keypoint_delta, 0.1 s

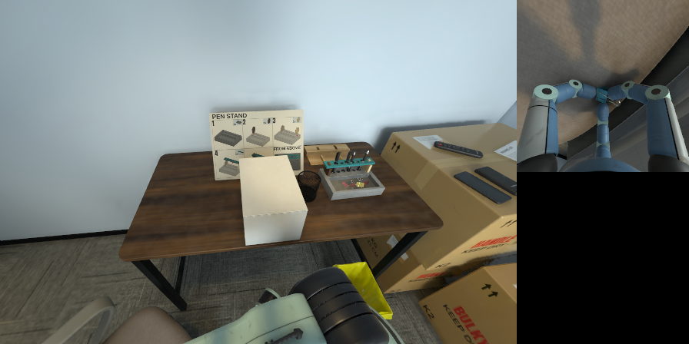R -495 910 -195, -16 97 -17, -57 -23 -78, 22, tips 0 -20 133, 15 9 133, -16 9 133. Base. Head -58 42. Camera 1384, 0 67 74, 100 0 0

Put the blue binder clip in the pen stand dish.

R501502500494498492504502506t500504500i495497500m504498500 B500500500
